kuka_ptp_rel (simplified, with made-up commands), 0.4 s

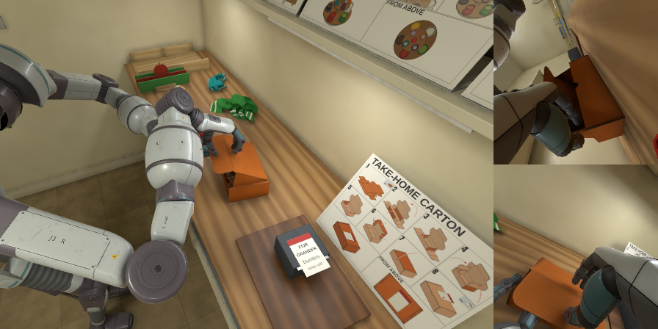R joints 93 27 -69 117 33 -100 74, 695 36 1032, 11 0 -99, 99 -1 11, 48, tips 21 22 153, 30 91 154, 6 91 154. L joints 52 57 -56 127 -34 -33 8, 697 148 962, 97 17 -14, -19 97 -14, 18, tips 21 -40 153, 30 -76 154, 6 -80 155. Torso joints 461. Base. Camera 594 -669 1659, 18 69 -70, 97 -23 2

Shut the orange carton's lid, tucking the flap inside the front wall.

R: PTP_REL {A1 0.00, A2 -0.05, A3 -0.01, A4 -0.17, A5 0.00, A6 0.07, A7 -0.06}
R: GRIP(41.6)
R: SET_thumb({thumb_x 0.4, thumb_y 1.8, thumb_z 0.2})
L: PTP_REL {A1 -5.69, A2 7.42, A3 4.23, A4 3.96, A5 -2.89, A6 2.32, A7 6.00}
L: GRIP(31.6)
L: SET_thumb({thumb_x -0.1, thumb_y 8.1, thumb_z -0.2})
L: SET_index({index_x -0.5, index_y -8.4, index_z -0.1})
L: SET_middle({middle_x -0.4, middle_y -8.3, middle_z -0.7})
